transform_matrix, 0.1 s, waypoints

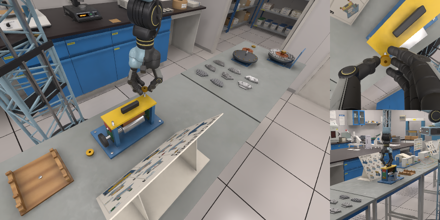R 544 -41 204, 0 -1 -100, -98 -17 0, 24, tips 0 -23 176, 30 14 177, 0 24 179, -30 15 176. Camera 700 -562 626, -8 70 -71, 97 20 9
matrix: 0.174 -0.985 0.003 0.544 -0.985 -0.174 -0.007 -0.041 0.007 -0.001 -1.000 0.204; gripper: 0.024; thumb: 0.000 -0.023 0.176; index: 0.030 0.014 0.177; middle: 0.000 0.024 0.179; ring: -0.030 0.015 0.176

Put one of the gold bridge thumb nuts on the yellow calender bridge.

matrix: 0.171 -0.985 0.003 0.545 -0.985 -0.171 0.000 -0.044 0.001 -0.003 -1.000 0.200; gripper: 0.008; thumb: 0.000 -0.016 0.174; index: 0.030 0.012 0.176; middle: 0.000 0.011 0.175; ring: -0.030 0.014 0.176
